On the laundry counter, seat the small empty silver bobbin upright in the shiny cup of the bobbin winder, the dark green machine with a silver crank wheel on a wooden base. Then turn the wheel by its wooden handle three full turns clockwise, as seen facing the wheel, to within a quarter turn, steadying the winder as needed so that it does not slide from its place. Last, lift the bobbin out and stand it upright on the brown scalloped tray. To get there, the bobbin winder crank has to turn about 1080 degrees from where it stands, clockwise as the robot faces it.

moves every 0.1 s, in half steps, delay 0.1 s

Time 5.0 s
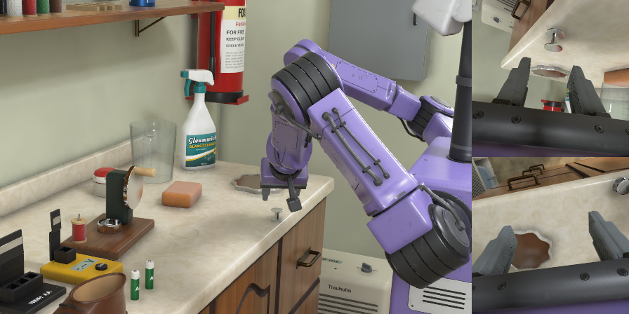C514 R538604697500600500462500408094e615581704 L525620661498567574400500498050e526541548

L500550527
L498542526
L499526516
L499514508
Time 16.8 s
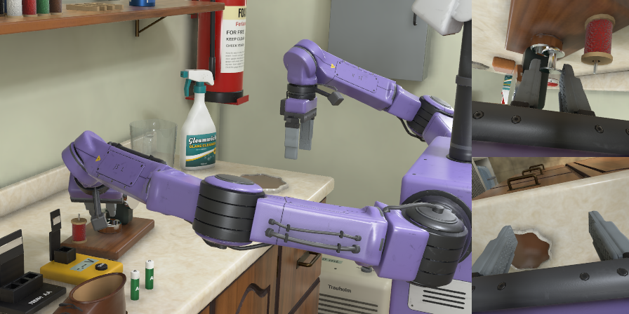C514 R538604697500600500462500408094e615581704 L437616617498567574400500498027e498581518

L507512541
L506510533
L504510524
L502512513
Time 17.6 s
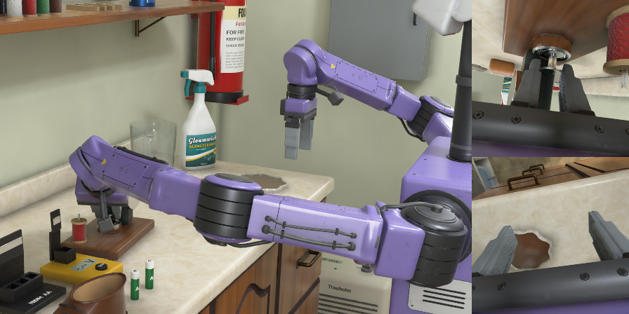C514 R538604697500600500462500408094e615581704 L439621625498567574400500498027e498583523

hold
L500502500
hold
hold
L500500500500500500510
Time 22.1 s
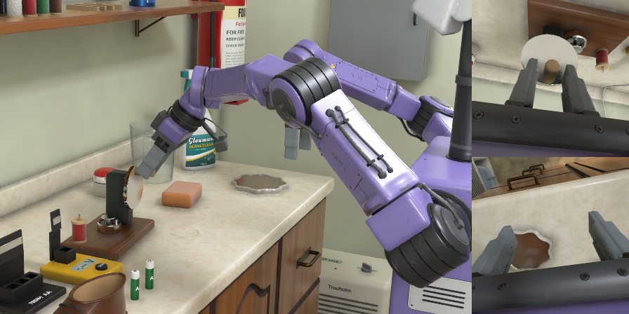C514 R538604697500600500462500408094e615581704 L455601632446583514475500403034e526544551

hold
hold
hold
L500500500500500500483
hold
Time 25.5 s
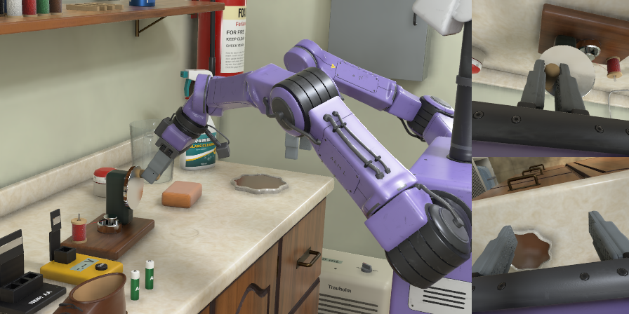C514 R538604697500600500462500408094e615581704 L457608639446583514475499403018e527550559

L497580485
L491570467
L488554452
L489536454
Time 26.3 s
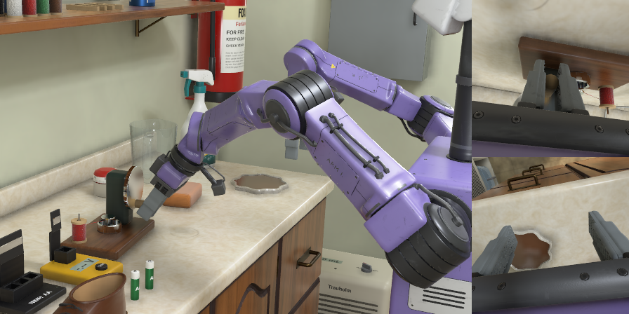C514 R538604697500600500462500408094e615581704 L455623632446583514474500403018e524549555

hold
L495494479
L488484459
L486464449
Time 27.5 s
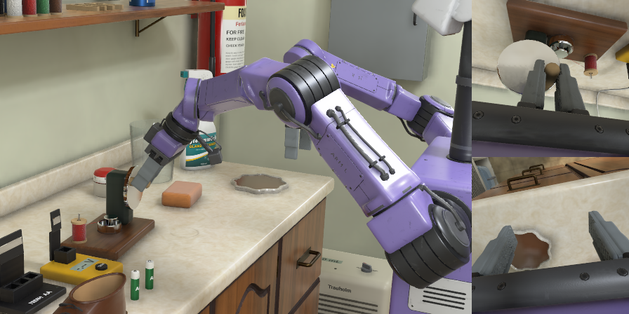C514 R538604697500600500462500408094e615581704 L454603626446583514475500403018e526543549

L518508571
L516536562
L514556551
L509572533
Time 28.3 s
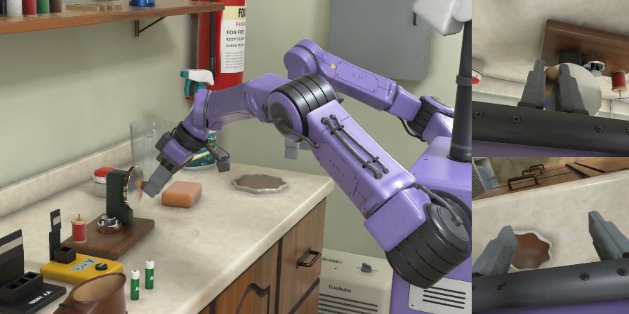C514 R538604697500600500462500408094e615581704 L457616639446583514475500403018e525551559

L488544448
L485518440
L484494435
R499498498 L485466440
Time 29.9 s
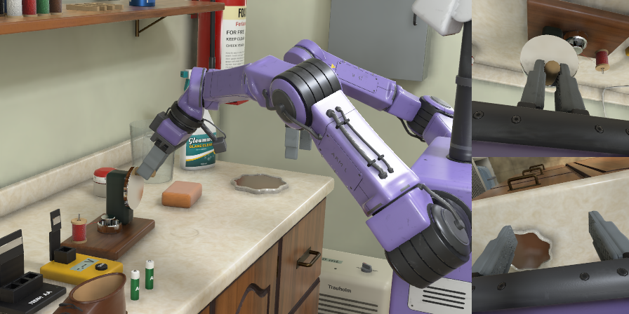C514 R538604697500600500462500408094e615581704 L455601631446583514474500403018e526544552

hold
hold
Re494512502
hold
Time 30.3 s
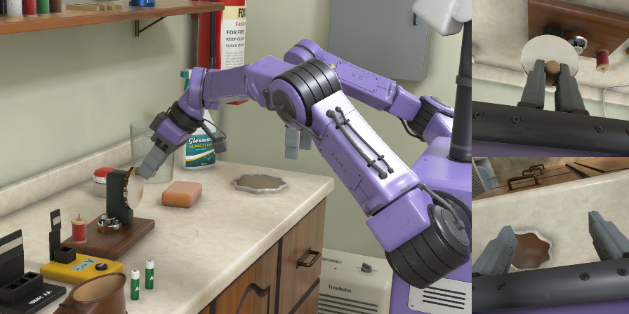C514 R538604697500600500462500408094e615581704 L455601632446583514474500403018e526544552

Re492524503
R495502493501494502460 L500500500500500500537
R482504481506484505460
R465508464513468508460 L505492497
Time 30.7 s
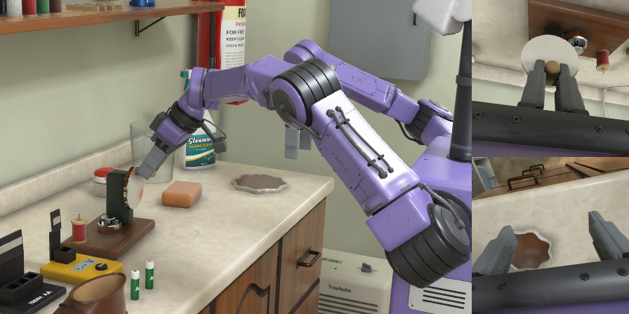C514 R537604697500600500463500407074e613584705 L455601632446583514474500403041e526544552

R448512446519452513475e462512498 L517474486
R433514432526440516500e451514496 L527456462
R426514425529434517500 L532442431
R423512422533432516500 L525440400
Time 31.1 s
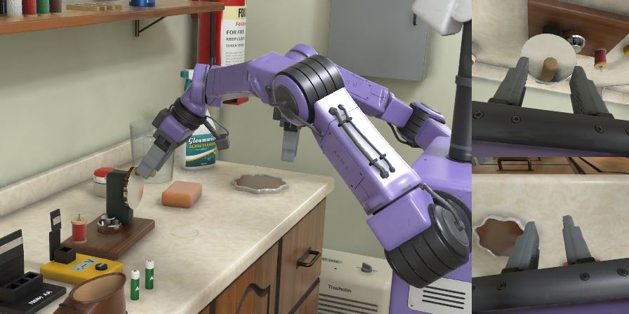C514 R529606688491599510488509401033e606586704 L458597629446583514475500403055e529539547

R422512420535432512500 L512448377e522442385
R421512419539432510500 L497462363e513456376
R419512420541434506500 L487476355e509470374
R420510421542434505500 L480486353e509482374
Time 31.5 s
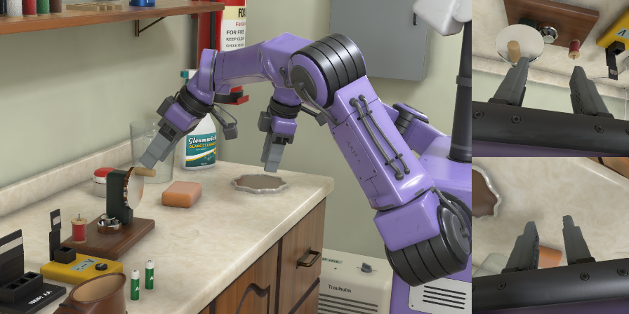C514 R516608676479595524524528407033e595585701 L460589610446583515474500403055e532530528

R422508423544436503500 L478488354e510490375
R422506423546436502500 L475488354e512500377
R422506423549438500500 L475486354e514508380
R419506423551440496500 L475486354e514518380
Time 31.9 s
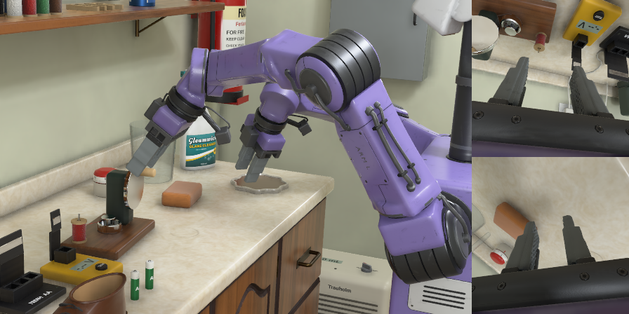C514 R504609663467587536553549431033e582581695 L456587587446583515474500403055e534530508

R419506423554442494500 L477486355e504538373
R420506421556444493500 L476488365e492556374
R420508421556446490500 L480490385e481570386
R421510419558448489500 L484492414e482562415
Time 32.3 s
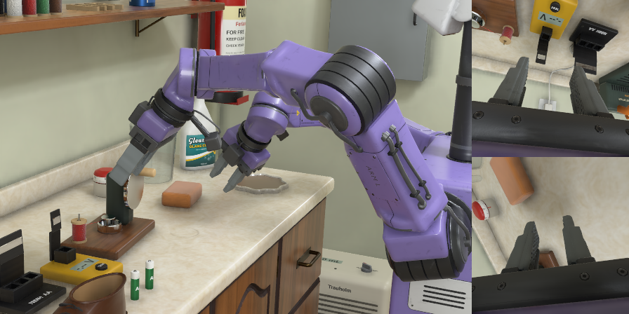C514 R491610651456576548572562469033e569576685 L453584564446583515474500403055e534537488

R419512420558450486500 L490496448e487542450
R419512420560454485500
R420512421562456484500
R419512423563460482500
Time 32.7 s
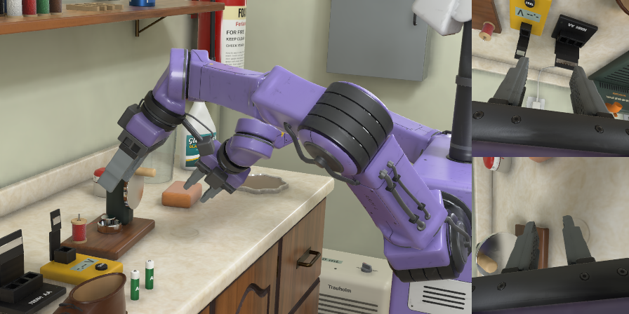C514 R476613636446560559581557515033e558572669 L451584556446583514474500403055e532542482

R417512424565462481500
R414510423567464480500
R414510426568466479500
R411510433569470476500
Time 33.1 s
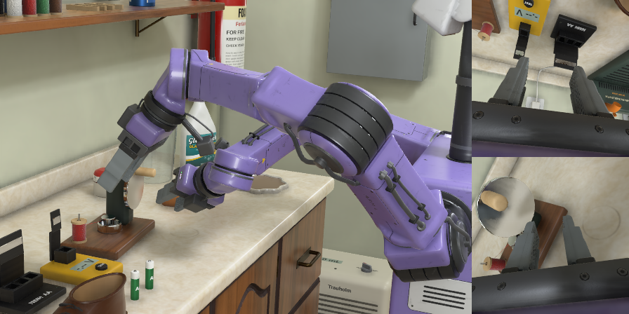C514 R462615624439544566579536549033e549572649 L451584556446583514475500403055e532542482

R409512439567474477500
R413510453558480479500
R424510472546486485500
R443508491530490491500
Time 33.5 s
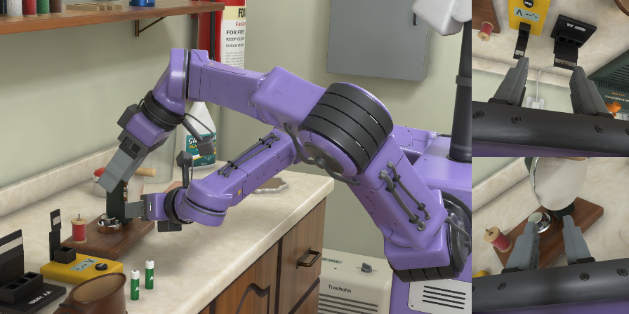C514 R448617615435528571575506566033e545580629 L451584555446583514475500403055e532542482

R465506502e497536475
R485502506506498498500e498522494
hold
hold
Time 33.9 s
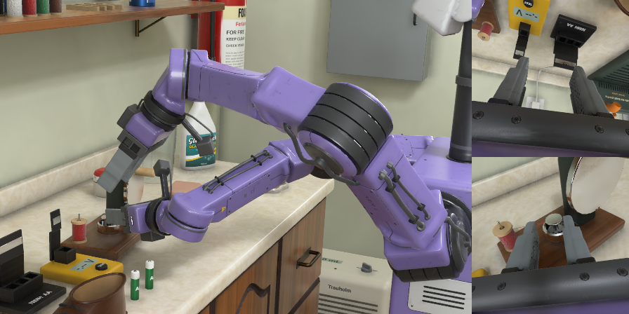C514 R444617615434524571573500568033e545584626 L451584556446583514474500403055e532542482

hold
R492508513
R484514526
R475518537
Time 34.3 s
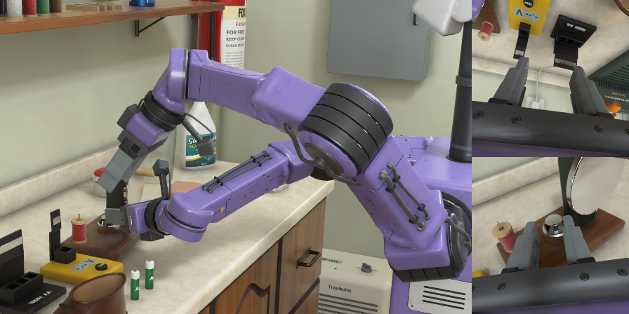C514 R443618616434524571573500568033e545585626 L451583556446583514474500403055e532542482

R472518540
R472514534
R477510526
R485506518
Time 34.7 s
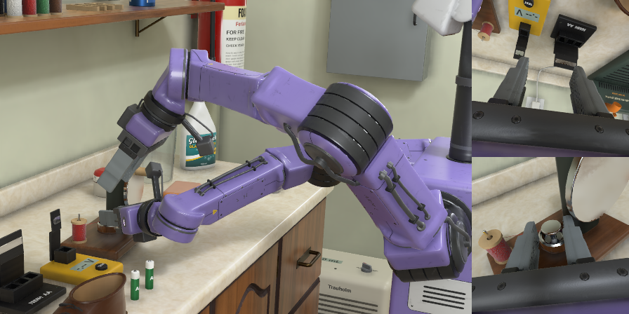C514 R439621622434524571574500568033e545589626 L451584556446583514474500403055e532542482

hold
hold
hold
hold
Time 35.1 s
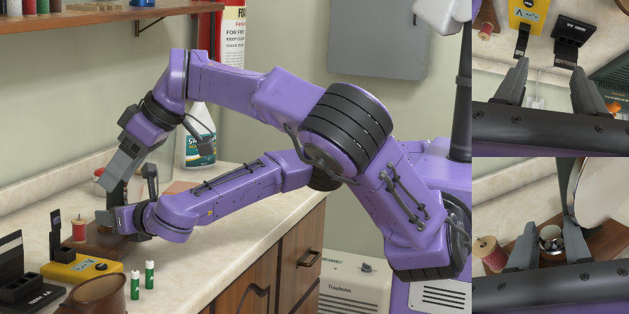C514 R438621624434524571574500568033e545590626 L451584556446583514474500403055e532542482

R500500500500500500490
hold
R500498497
hold
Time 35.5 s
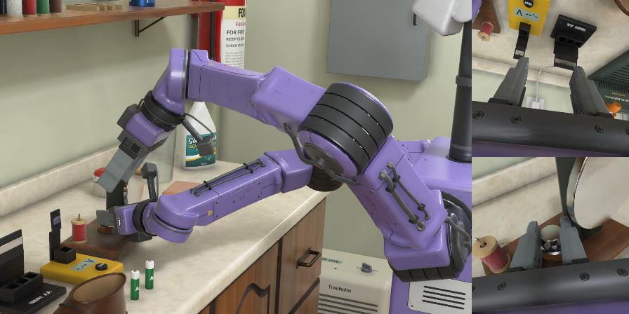C514 R438621624434524571574500568027e545590626 L451584556446583514474500403055e532542482

hold
R500492500501500502500
R500488500502500503500
R500482500506500505500
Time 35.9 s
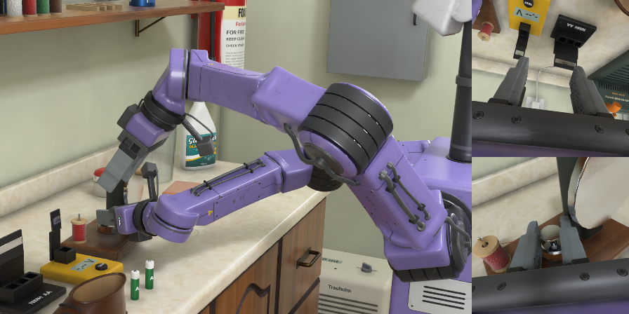C514 R438620624434524571573500568027e545590626 L451584556446583514474500403055e532542482

R500480500507500507500
R503484493
R508486490505500504500
R513490481501500502500
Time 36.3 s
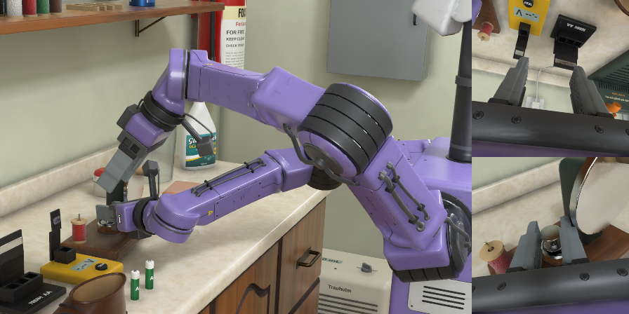C514 R438618623433519572574500568027e545589625 L451584555446583514475500403055e532542482

R520492473499500498500
R525490466495500496500
R531488464493500493500
R548486474
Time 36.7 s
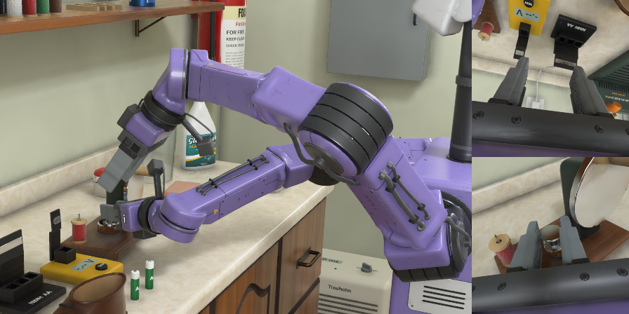C514 R441616618434521572573500568027e545586626 L451584556446583514474500403055e532542482

R566486493
R585490524499500498500
R595494555
R597498586499500498500
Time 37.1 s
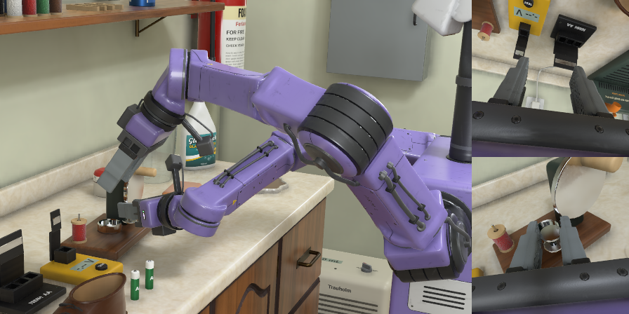C514 R453614619433523571573500569027e546575636 L451584555446583514474500403055e532542482

R593502605
R587504617
R582506623
R580506627500500500500
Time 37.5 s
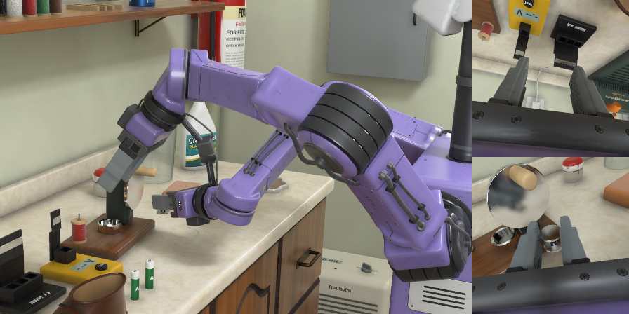C514 R467615636433524570572500569027e553566655 L451584556446583514474500403055e532542482

R578508629
R575508631
R572508630
R572506630
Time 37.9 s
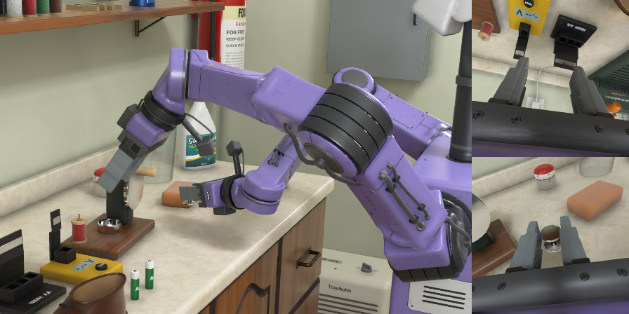C514 R479616657432524570572500570027e565562673 L451583556446583514474500403055e532542482

R571504629500500500500
R571504629
R569506630
R566504629500498500500
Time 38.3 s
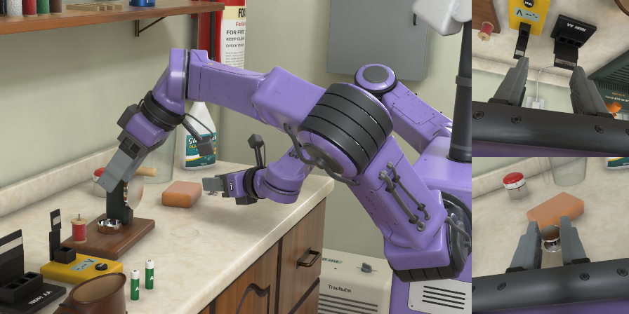C514 R492616680432524570572500570027e582562689 L451583556446583514474500403055e532542482

R566506629
R566504629
R566504629
R566504629500500500500
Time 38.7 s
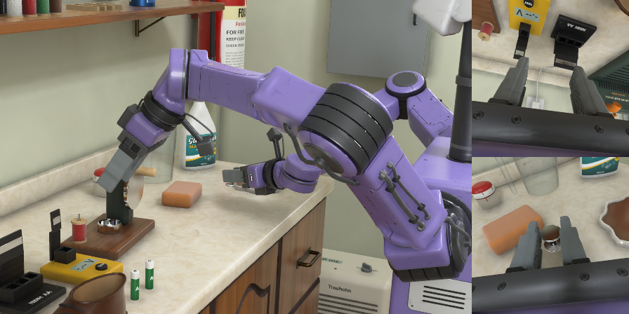C514 R501617699431524569571500570027e604569700 L451584556446583514474500403055e532542482

R565504628499498498500
R565504628
R563504624
R557504609
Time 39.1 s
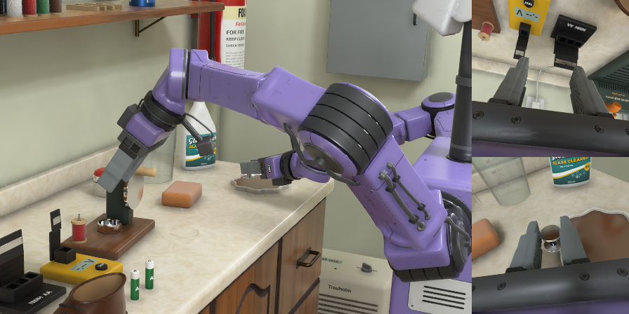C514 R511618719431525568570500571027e627582704 L451583556446583514474500403055e532542482

R545504588
R529502555
hold
hold
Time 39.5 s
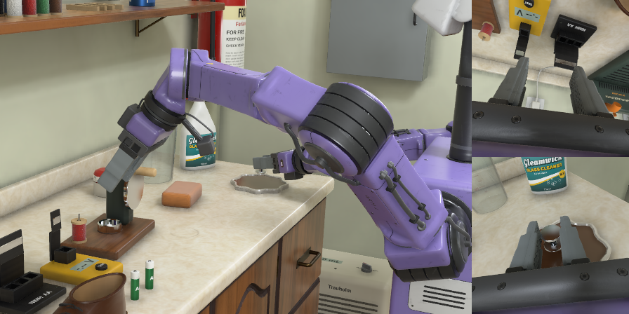C514 R517618730431525568570500571027e638593702 L451583556446583514474500403055e532542482

hold
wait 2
R500520500
R498538501500498500500
R498550501
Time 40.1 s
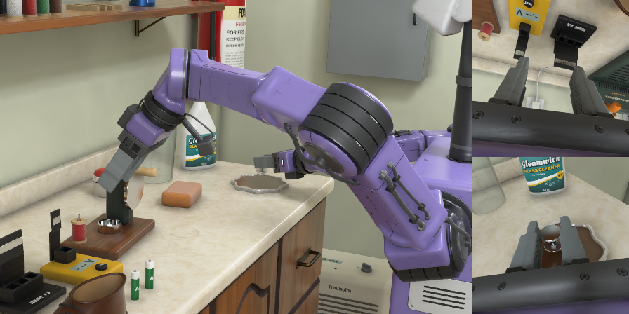C514 R517619731431524568570500571027e637592703 L451583556446583514474500403055e532542482

R500544500
R500530500
hold
hold
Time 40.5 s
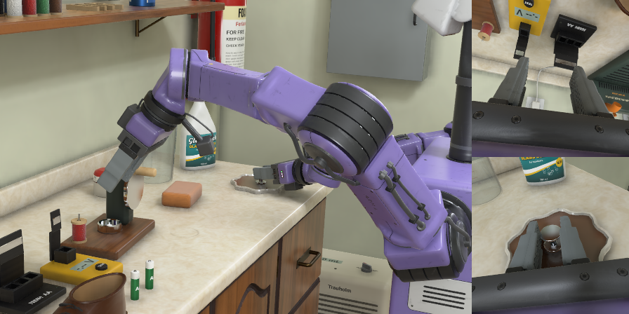C514 R517626731430524568570500572027e636592703 L451583556446583514474500403055e532542482

hold
hold
R500502500500500500528
hold
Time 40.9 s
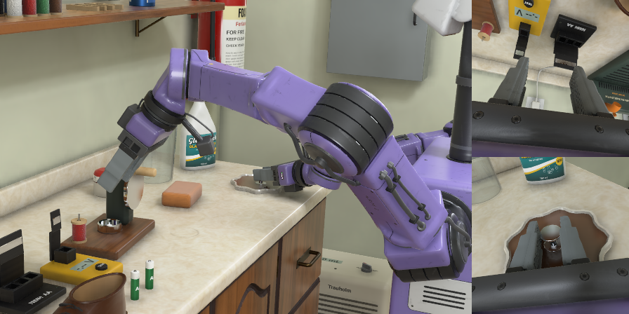C514 R517626731430524568570500572041e636592703 L451583556446583514474500403055e532542482

R500500500
hold
R505488497
R512472489
R524450478
